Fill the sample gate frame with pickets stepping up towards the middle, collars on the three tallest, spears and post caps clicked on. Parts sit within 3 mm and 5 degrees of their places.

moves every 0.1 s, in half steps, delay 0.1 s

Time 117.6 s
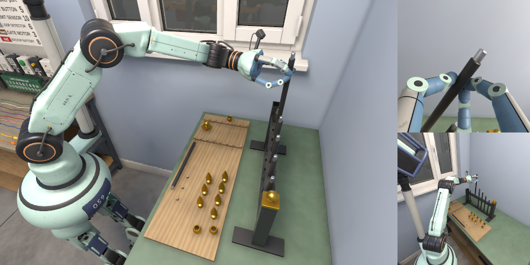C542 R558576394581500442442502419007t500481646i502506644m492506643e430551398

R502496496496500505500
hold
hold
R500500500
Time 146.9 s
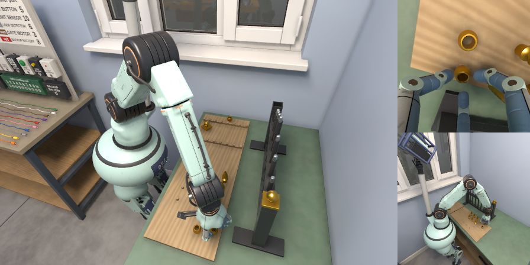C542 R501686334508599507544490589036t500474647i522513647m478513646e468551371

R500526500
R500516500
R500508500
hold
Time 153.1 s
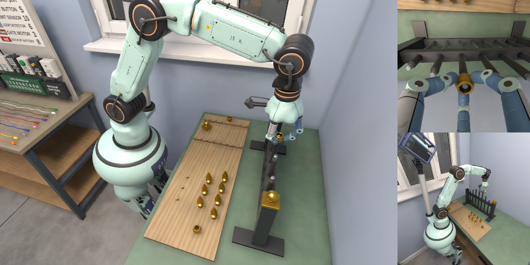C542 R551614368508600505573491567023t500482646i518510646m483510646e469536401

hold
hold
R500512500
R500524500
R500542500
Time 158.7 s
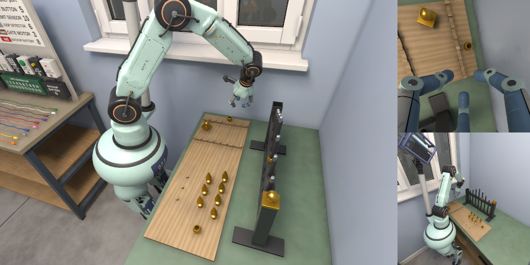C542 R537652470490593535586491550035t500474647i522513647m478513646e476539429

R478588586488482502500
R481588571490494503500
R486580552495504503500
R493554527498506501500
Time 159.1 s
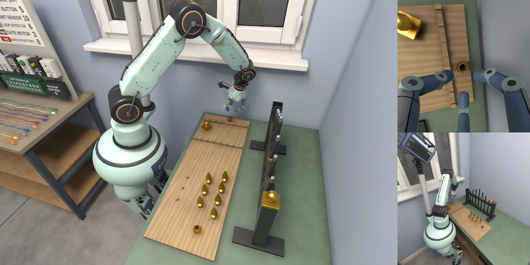C542 R533671487484595526582498558035t500474647i522513647m478513646e486549442

R497532511500504500500
R499512503
R500504500502502499500
hold
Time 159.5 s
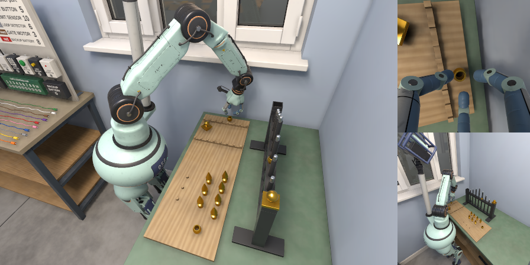C542 R532678490484595526583499556035t500474647i522513647m478513646e489554446

hold
R500508500
R500520500
R500532500
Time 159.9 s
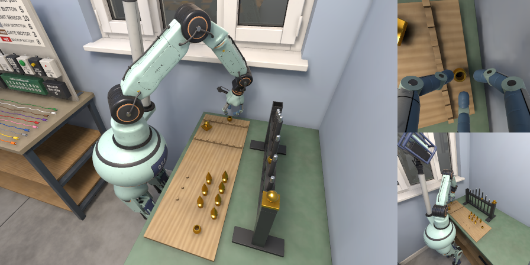C542 R532679490485595527583498555035t500474647i522513647m478513646e489554446

R500538500
R500538500
R501534502
R500526500
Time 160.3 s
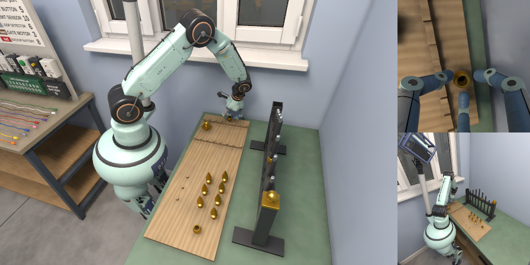C542 R532687490484595527583498555035t500474647i522513647m478513646e493559448

R500516500
R500508500
hold
R500500500
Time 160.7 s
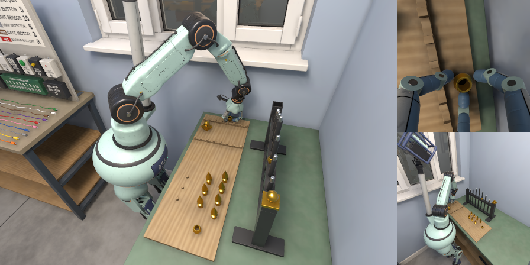C542 R532690490485595527583498555035t500474647i522513647m478513646e494561448

hold
Rt500505500i495497500m504498500
hold
Rt500505500m504498500
Rt500505500i495497500m504497500
Rt500503499i495497498m503498499
Rt500507497i490494495m509495496
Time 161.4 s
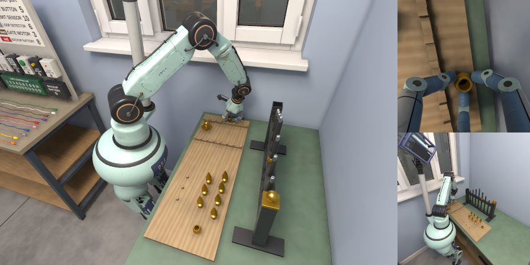C542 R532690490485595527583498555027t500479647i518511647m481511647e494561448

Rt500510495i486492492m513492493
Rt500511495m514492493
Rt500510495m513493493
hold
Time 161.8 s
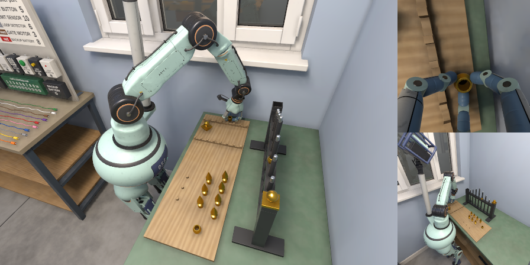C542 R532690490485595527583498555024t500480646i517510646m482510646e494561448

hold
R500494500
R500486500
R501472495498504501500
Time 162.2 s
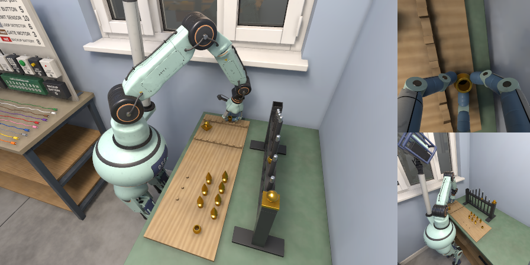C542 R532690490485595527583498555024t500480646i517510646m482510646e494561448

R505456485498510504500
R512436468497522506500
R520422450495534507500
R524414429493546508500
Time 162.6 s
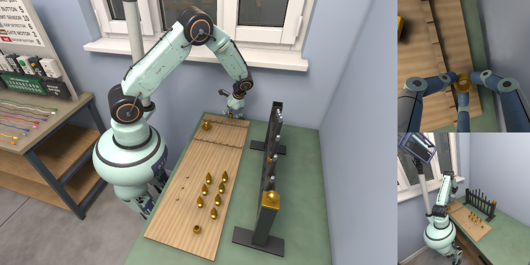C542 R533680486485595526588501548024t500480646i517510646m482510646e491555445

R526416416492552509500
R528418408491554508500
R529418405491556505500
R529418405491556505500
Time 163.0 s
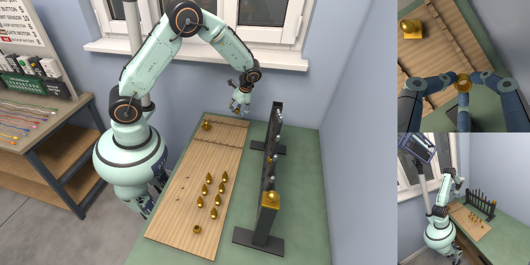C542 R539661468490596526599508511024t500480646i517510646m482510646e483544433

R530416407490556503500
R532416406491556500500
R529416405493558499500
R527418406492558498500i488492494
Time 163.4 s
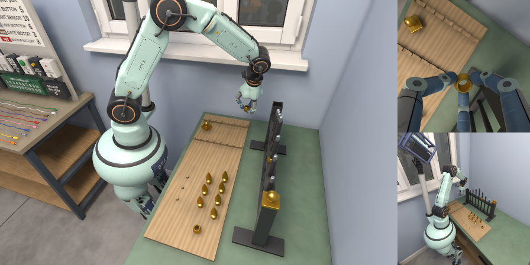C542 R546643448499597523595509469024t500480646i517510646m482510646e473536424

R526418405491560496500
R524418406494560494500
R524416406496560493500
R523416407496560489500
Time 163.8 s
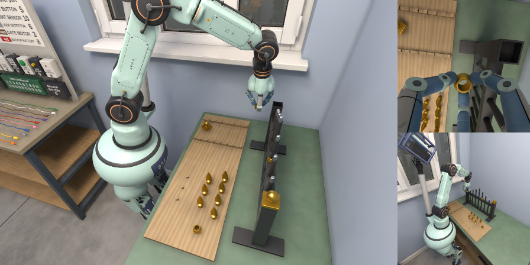C542 R552625426511598517571504430024t500480646i517510646m482510646e464531418

R521418408495560487500
R520426410498560488500
R518442418500558488500
R514470435500548491500
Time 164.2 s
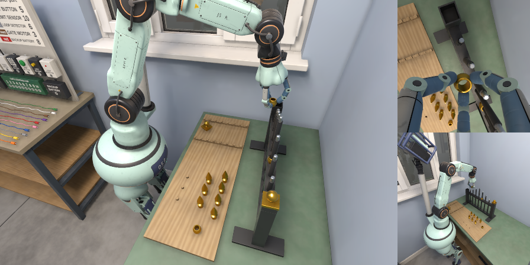C542 R557607406525597507533499406024t500480646i517510646m482510646e457528415

R510494453501536493500
R507510475500522496500
R501514490499510498500
hold
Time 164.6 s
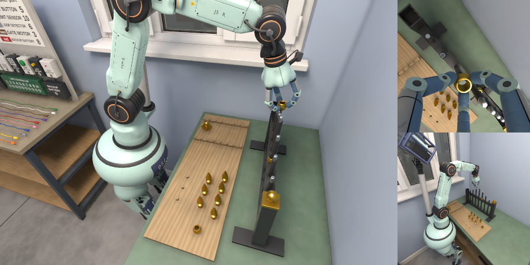C542 R560604395531595500505499400024t500480646i517510646m482510646e456528413

R500502500
hold
hold
R500502500501500502500
R500506500500500504500
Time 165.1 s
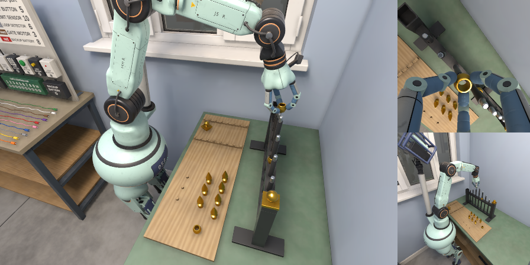C542 R559605394531595500504498400024t500480646i517510646m482510646e456528413

R500510500501500506500
R500512500502500508500
R499512498
R500512500
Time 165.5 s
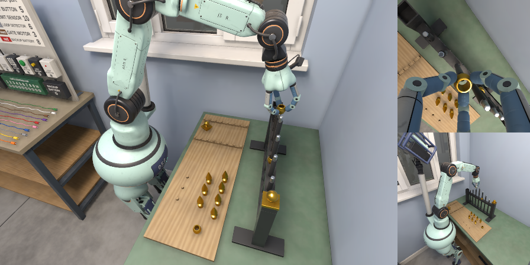C542 R559607394527596501504500400024t500480646i517510646m482510646e459529413

R500510500
R500512500
R500512500
R500512500
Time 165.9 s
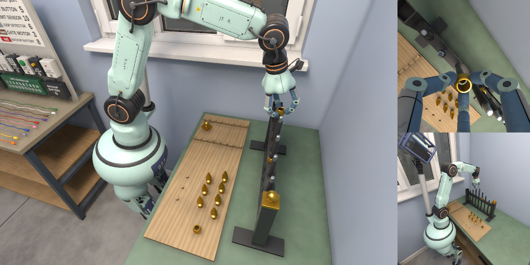C542 R559609394527596501504500400024t500480646i517510646m482510646e460530413

R500510500
R500510500
R500512500
R500512500
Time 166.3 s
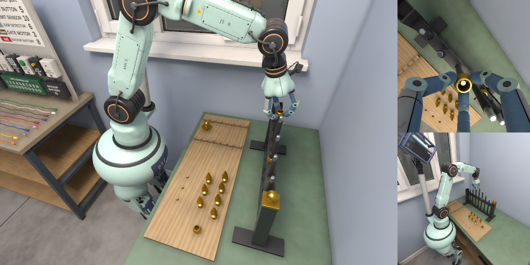C542 R559612394527596501504500400024t500480646i517510646m482510646e460530413

R500508500
hold
hold
hold
R500512500
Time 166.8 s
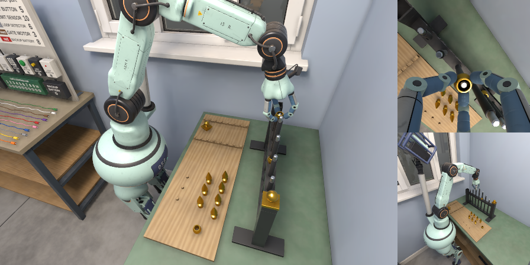C542 R559614394527596501504500400024t500480646i517510646m482510646e460530412

R500526500
R500542500
R500552500i489491494m513494494
R500558500
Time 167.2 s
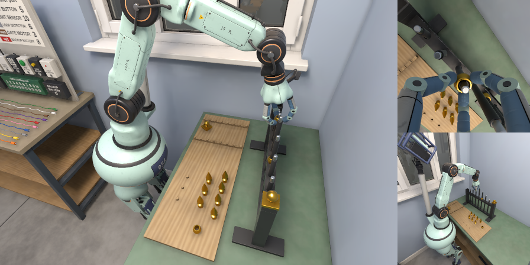C542 R559619394526596501504500400024t500480646i517510646m482510646e462531412

R500554500
R500544500
R500532500
R500522500
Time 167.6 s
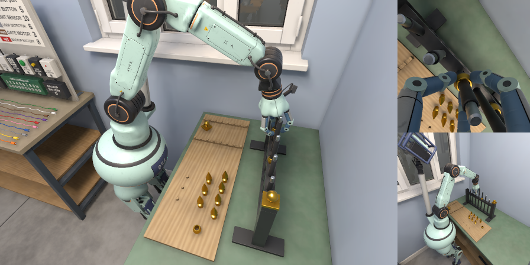C542 R559630394526596501504500400024t500480646i517509646m482510646e466533411

R500512500i488493494
R500506500
hold
hold
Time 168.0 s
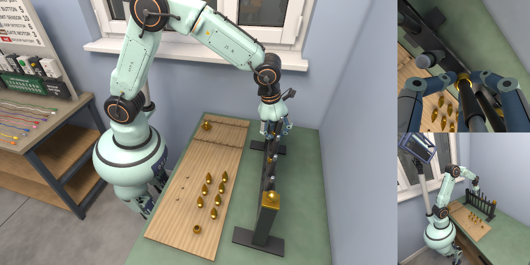C542 R559634394527596501504500400024t500480646i517509646m482511646e467533411

hold
Rt500505498i494496497m506497497
Rt500499500i499500500m501500500
Rt500498500i502501500m498501500
Rt500496500i503502500m497502500
hold
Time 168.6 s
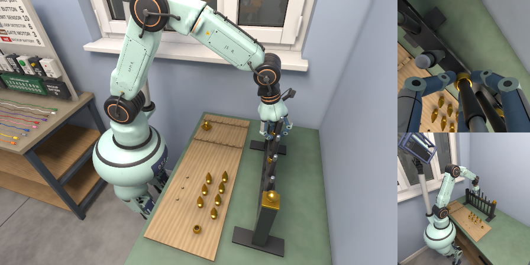C542 R559634394527596501504500400027t500478646i519510647m481511646e467533411

hold
Ri502502500
Rm499500500
hold
Rt500499500
hold
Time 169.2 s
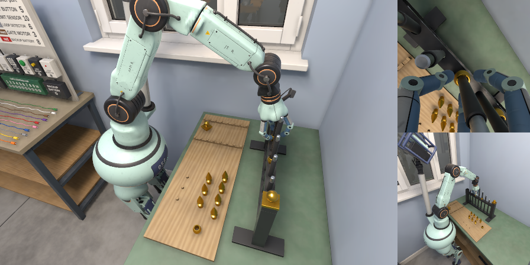C542 R559634394527596501504500400034t500475646i522513647m478513646e467533411

hold
R500490500
R500476500
R500458500
R500444500
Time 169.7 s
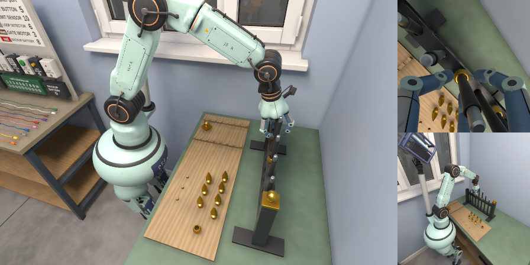C542 R559630394527596501504500400035t500474646i522513647m478513646e466533411

R500434500
R497432499
R496432498503502501500
R491426492506502499500
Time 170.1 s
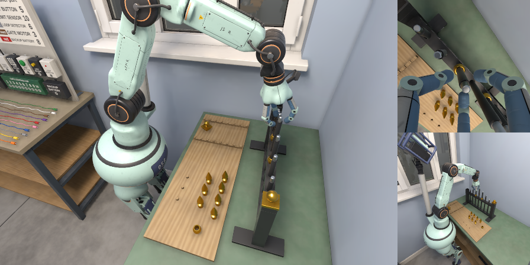C542 R559616394527596501503500400035t500474646i522513647m478513646e461530412

R476428474514502492500
R463436455522504485500
R453462425522500483500
R448494405520494486500
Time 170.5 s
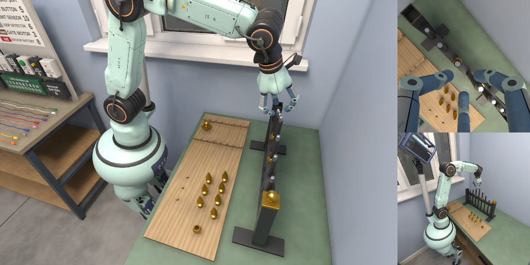C542 R553601387534593511502512401035t500474646i522513647m478512646e453527411

R444528401517488497500
R438552407514482508500
R433568419506480515500
R429578432498478517500
